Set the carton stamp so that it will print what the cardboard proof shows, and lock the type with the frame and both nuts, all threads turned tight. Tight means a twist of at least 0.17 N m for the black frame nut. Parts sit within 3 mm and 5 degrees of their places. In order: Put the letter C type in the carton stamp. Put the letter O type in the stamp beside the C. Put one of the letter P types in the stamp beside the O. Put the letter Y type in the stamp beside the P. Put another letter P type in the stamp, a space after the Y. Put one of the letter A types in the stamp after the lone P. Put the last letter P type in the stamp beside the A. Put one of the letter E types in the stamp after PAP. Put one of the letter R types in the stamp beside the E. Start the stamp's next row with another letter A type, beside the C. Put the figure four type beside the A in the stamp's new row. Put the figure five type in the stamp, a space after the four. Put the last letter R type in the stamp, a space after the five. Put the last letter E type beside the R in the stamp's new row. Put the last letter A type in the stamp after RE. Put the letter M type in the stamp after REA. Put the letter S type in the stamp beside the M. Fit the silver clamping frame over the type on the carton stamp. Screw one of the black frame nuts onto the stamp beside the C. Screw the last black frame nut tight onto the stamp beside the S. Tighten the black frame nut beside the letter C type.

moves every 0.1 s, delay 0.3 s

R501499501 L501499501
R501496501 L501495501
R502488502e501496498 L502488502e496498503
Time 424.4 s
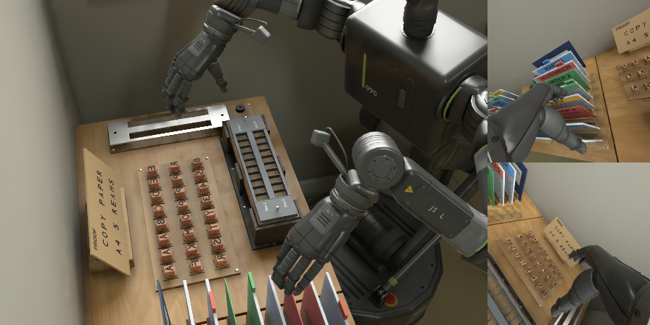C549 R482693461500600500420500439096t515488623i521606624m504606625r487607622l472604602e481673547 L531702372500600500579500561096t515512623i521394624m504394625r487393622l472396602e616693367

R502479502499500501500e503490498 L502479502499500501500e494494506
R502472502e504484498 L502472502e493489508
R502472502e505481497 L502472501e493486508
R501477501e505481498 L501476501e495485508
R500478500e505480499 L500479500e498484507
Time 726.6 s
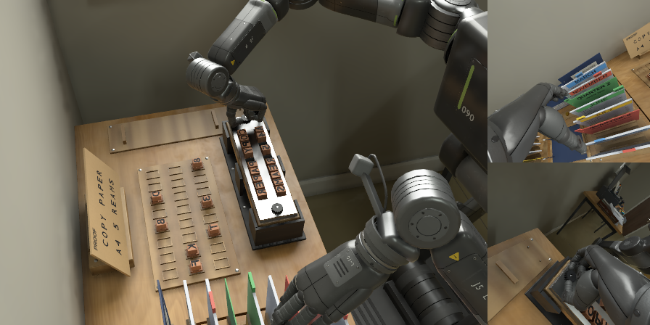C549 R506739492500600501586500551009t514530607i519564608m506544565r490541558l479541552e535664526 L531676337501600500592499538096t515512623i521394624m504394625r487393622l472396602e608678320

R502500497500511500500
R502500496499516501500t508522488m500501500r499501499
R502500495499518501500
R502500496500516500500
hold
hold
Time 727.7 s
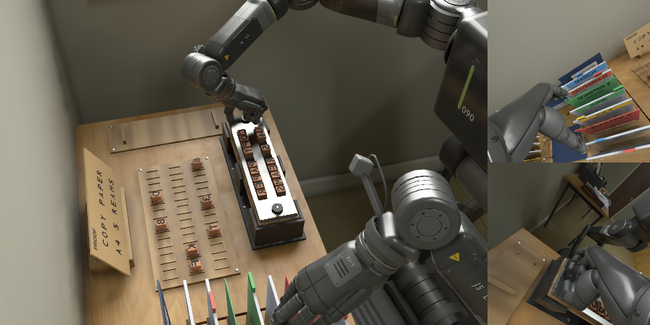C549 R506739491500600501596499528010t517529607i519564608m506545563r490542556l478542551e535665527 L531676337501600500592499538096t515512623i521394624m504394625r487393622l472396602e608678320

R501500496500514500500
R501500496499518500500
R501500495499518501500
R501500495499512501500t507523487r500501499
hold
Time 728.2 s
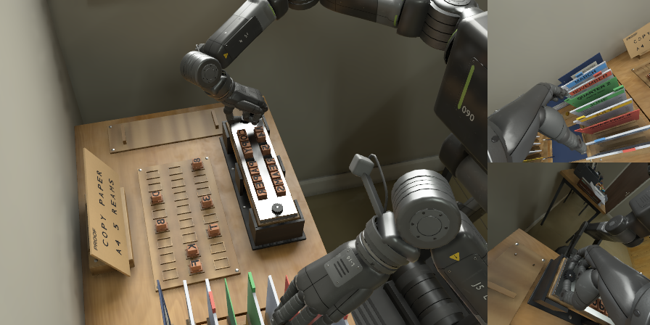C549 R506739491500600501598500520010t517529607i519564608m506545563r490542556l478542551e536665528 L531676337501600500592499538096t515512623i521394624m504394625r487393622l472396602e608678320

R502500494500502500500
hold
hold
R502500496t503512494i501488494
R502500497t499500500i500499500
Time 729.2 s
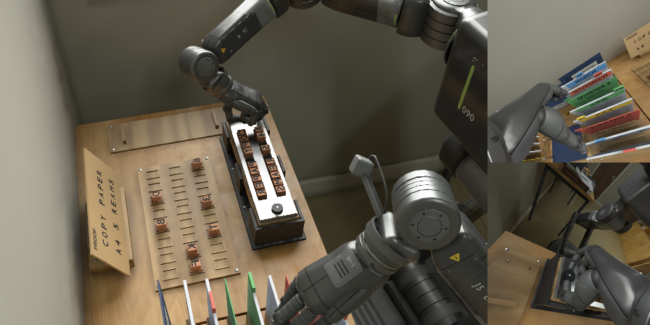C549 R506739491500600501600500504011t517529607i519564608m506545563r490543556l478542551e537666530 L531677337501600500592499538096t515512623i521394624m504394625r487393622l472396602e609678320

R501500501500497500500t500493500i498508500m500498507r500499504l500499503
R500500500500482500500t501494500i498508500m500498507r500498507l501498506e495497491
R500499500500465500500i497505501m500500506
R500499499500455500500t501500500i498501501m500500505r500499506l501499505
R500500500500456500500t500505499i500494499m500500503r500500503l500500502
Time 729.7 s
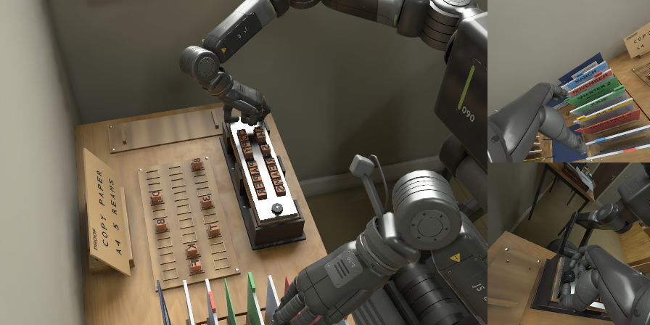C549 R506739491500600501600500505021t516522606i519571607m506544567r490541559l478540553e537666530 L531676337501600500592499538096t515512623i521394624m504394625r487393622l472396602e608678320

R501500500500471500500t501514497i502486496m500500498r500500499l500500499
Rt502521494i504480492m500500497r500500497
Rt502518494i503485494m500500497l501500497
Rt499493501i498508503m500500503r500500502l500500502
Rt499491502i498509503r500500502l500500502
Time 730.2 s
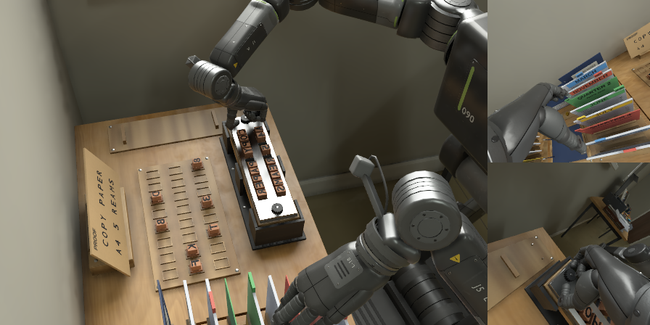C549 R505739491500600500579500561016t517524605i517568606m506543573r490540565l479539558e534664525 L531676336501600500592499538096t515512623i521394624m504394625r487393622l472396602e608678320

R500499501t499500500i500495500m500500502
Rt501514496i503483494m500500497r500501498l501501498
R501499501t502523491i504477489r500500497
Rt502517493m500500497r500500497l501501497
R500499501t502520491i503480489m500500497r500500497l500500498
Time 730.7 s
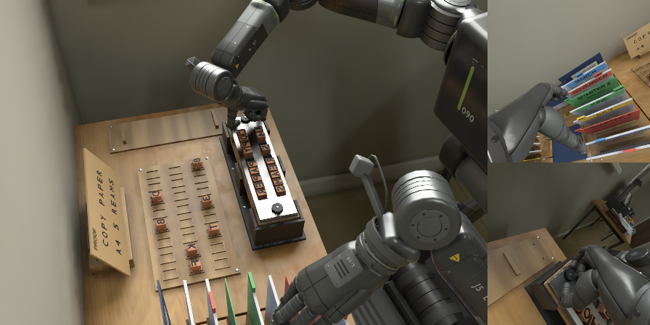C549 R505739491500600500578500563018t517524606i517569607m506543574r490540565l478539559e534664525 L531676337501600500592499538096t515512623i521394624m504394625r487393622l472396602e608678320

R500499501501500500500m500500497r500500497l500500498
Ri502479488m500500497l500500498
Ri504479487m500500497r500501497l500501498
hold
Rt504520489m500500497r500501498l500501498
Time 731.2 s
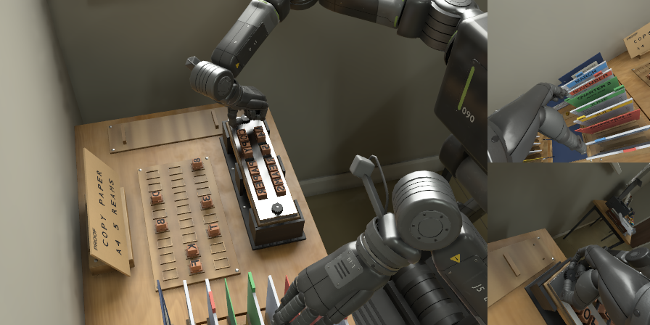C549 R505739491500600500578500563009t516530606i518564608m506543568r490541560l479540555e534663525 L531677336501600500592499538096t515512623i521394624m504394625r487393622l472396602e608678320

hold
Rm500501498r500501498l500501498
R501500499500505500500
R501500499500512500500e500498499
R502500499500518500500
R502500498500520500500
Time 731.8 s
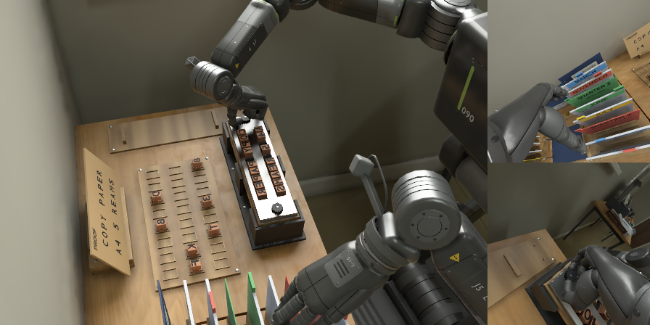C549 R505739491500600501578500563009t516530606i518564608m506544563r490542557l478542551e534663525 L531676337501600500592499538096t515512623i521394624m504394625r487393622l472396602e608678320

R502500498499517500500
hold
Rt509520489m500501500r499501500
hold
hold
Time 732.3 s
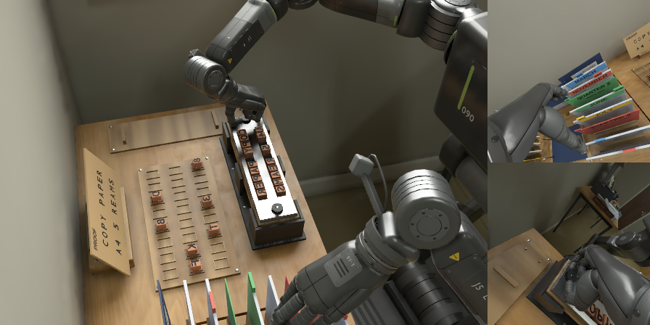C549 R505739492500600501591499542009t512530606i518564608m506544563r490542556l478542551e535664526 L531676337501600500592499538096t515512623i521394624m504394625r487393622l472396602e608678320

R501500496500508501500
R501500495500515501500
R501500495500519500500
R501500494499518500500
R502499493499512500500
R502499493
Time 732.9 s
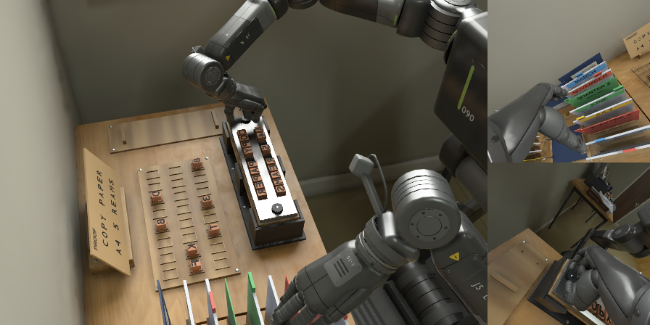C549 R505739492500600501595500532010t512530607i518564608m506545563r490543556l478542551e535664527 L531676337501600500592499538096t515512623i521394624m504394625r487393622l472396602e608678320

R502499493500502500500t508521488i504480488
hold
hold
R501499493499508501500
R501499492499514501500
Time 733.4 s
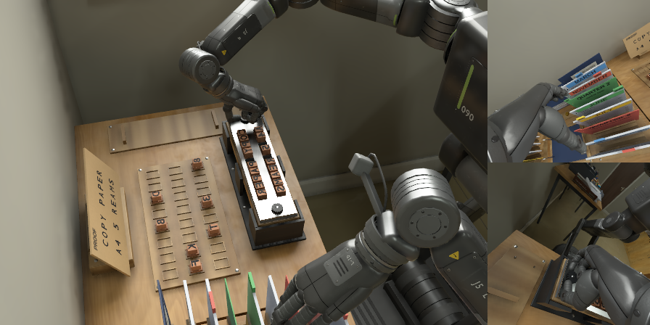C549 R505739492500600501599500516010t515529607i518563607m506545563r490543556l478542551e536665528 L531676337501600500592499538096t515512623i521394624m504394625r487393622l472396602e608678320

R500499492499518500500
R500499491500518500500t503520488
R499499491500512500500
hold
R499499491
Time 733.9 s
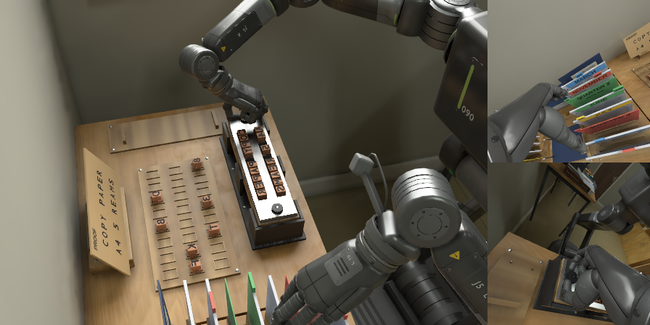C549 R505739492500600501600500502010t517530607i518563607m506545563r490543556l478542551e537665530 L531676337501600500592500538096t515512623i521394624m504394625r487393622l472396602e608678320

hold
hold
R499499491499507501500
R499499491499514501500
R498499491499517501500
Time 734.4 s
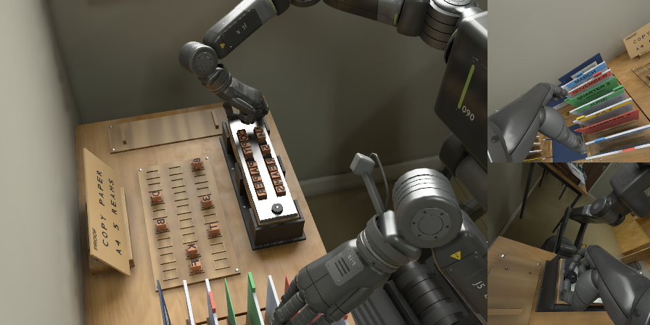C549 R506739492500600501600500492010t518530607i518564607m506545563r490543556l478542551e537666531 L531676337500600500592500538096t515512623i521394624m504394625r487393622l472396602e609678320

R498499491500516500500
R498499490500511500500
hold
R497499489499502501500
hold
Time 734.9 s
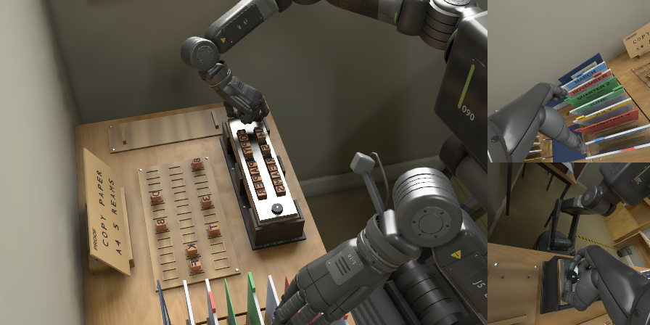C549 R506739493500600501596500474010t514530607i518564607m506545563r490543556l478542551e539666534 L531676337500600500592500538096t515512623i521394624m504394625r487393622l472396602e609678320

hold
R497499490t503511495i501489495
R498499491t500500499i500499500
R498499492t500499500i500501500
R498499493t500498500i500502500
R500499497t499497500i500502500
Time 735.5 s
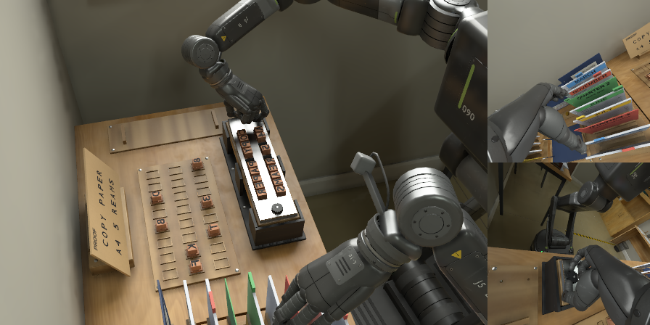C549 R506739493500600501595500470009t514530607i519564607m506545563r490543556l478542551e540666535 L531676337500600500592500538096t515512623i521394624m504394625r487393622l472396602e609678320

Rt499497500i500502500
R502499503t500494500i498506500m500499504r500499504l500498503
R502499502500498500500t502495500i498507500m500500506l500499503
R501499501500485500500i498506500m500500506r500498507l501498506
R501499500500469500500t502499500m500500506r500500504l501500504e489496482
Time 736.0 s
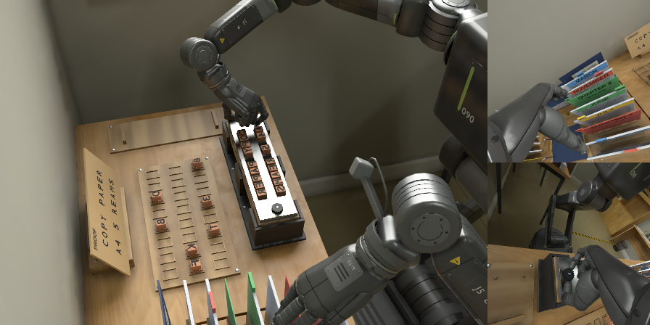C549 R505739490500600501595501469014t514527607i519567608m506545563r490543556l478542551e539666535 L531677336501600500592499538096t515512623i521394624m504394625r487393622l472396602e609678320

R501499499500459500500i499502500m500499505r500501503l500500503
R501499499501457500500t501500500i499500501m500499504r500499504l501499503
R501499499501458500500t501503499i500498500r500498503
R501499500501461500500t501507498i501494499m500500498r500499499l501500500
R501500500500475500500t501511497i501490497m500500497l500500497
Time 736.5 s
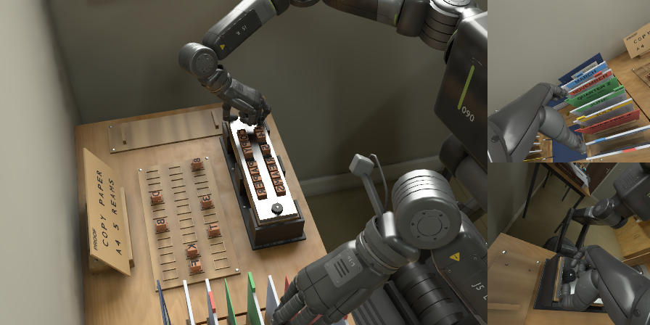C549 R505739491500600500600500504022t516522607i516574607m506544572r490542563l478540557e537665530 L531676337501600500592499538096t515512623i521394624m504394625r487393622l472396602e608677320

R501499500500489500500t501508498i501492497m500500497r500500497l501500497
Rt500494501i500503501m500500503r500500502l500500502
Rt500491502i499506502r500500502l500500502
Ri499507503m500500503r500500502
R501499500t500502501i500496501r500500501l500500501
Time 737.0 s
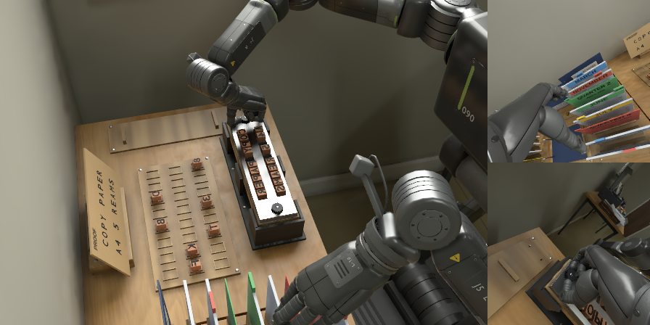C549 R505739491500600500585500553010t517530605i518566606m506544571r490540563l479539556e535664526 L531677337501600500592499538096t515512623i521394624m504394625r487393622l472396602e608678320

Rt500504500i500496500
R502500500500501500500t500505500i500495500r500500501
R502499501t500504500i500495500
R502499501t500502500
Ri500495500
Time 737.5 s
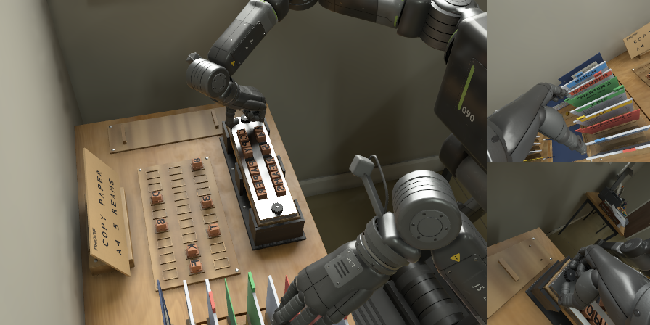C549 R505739491500600501585500553016t517525607i517568608m506544574r490540566l478539559e535664526 L531676337501600500592499538096t515512623i521394624m504394625r487393622l472396602e608678320

Rt500498499i500499499
Rt501507496i502492496m500500498r500500498l501500499
Rt502516493i503485492m500500497r500500497l501500497
Rt502521490i504480488m500500497
Rm500500497r500500497l501500497
Rt502518492i503481490m500500497r500500497
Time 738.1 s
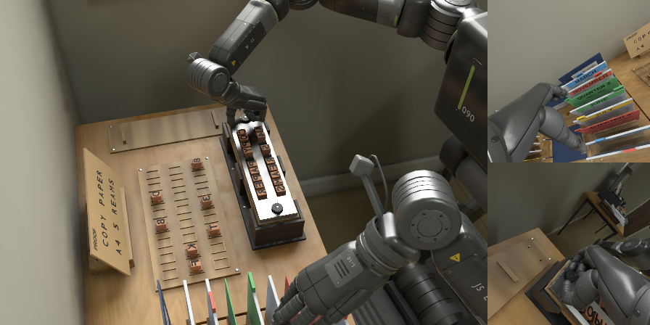C549 R506739491500600501585500552010t517528606i518563607m506544573r490540565l479539559e535664526 L531677337501600500592499538096t515512623i521394624m504394625r487393622l472396602e608678320

R501499500500504500500m500500497l500500498
R501499500500511500500t502520490i503480488m500500497r500500497l500500498
R501500500500517500500t501522488i502478486m500500497l500500498
R501500499500520500500m500500497r500501497l500501498
R501500499500516500500t504522488m500500497l500501498
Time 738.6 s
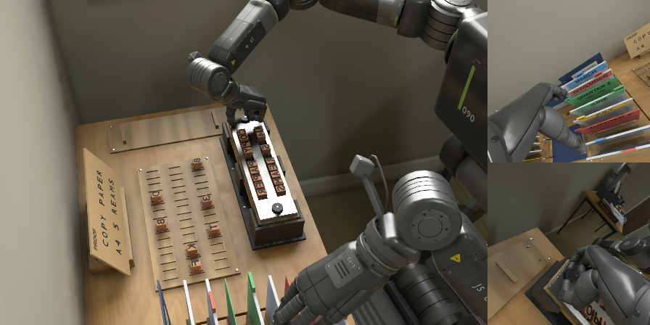C549 R506739491500600501587500549010t518529607i521563608m506544568r490540561l479539555e535664526 L531676336500600500592499538096t515512623i521394624m504394625r487393622l472396602e608678320

R501500498500509500500t506522488m500500497r500501498
hold
Rm500501499r500501499l500501499
hold
R501500498499502500500
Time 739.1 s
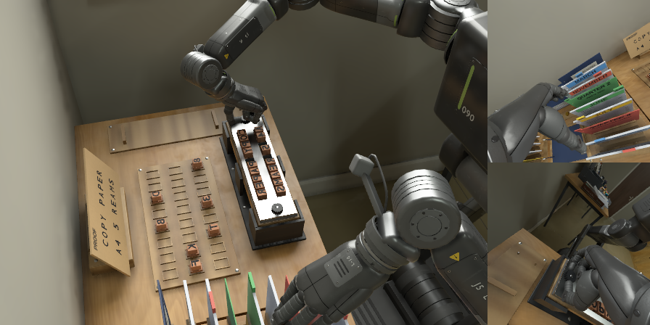C549 R505739492500600501596500527009t513530607i519563608m506544564r490541557l479540552e536665528 L531676337501600500592499538096t515512623i521394624m504394625r487393622l472396602e608678320

R501500498499507500500t508522488r499501499
R501500497500513500500
R501500497500517500500e502498503
R501500497500518501500
R501500497500513501500
hold
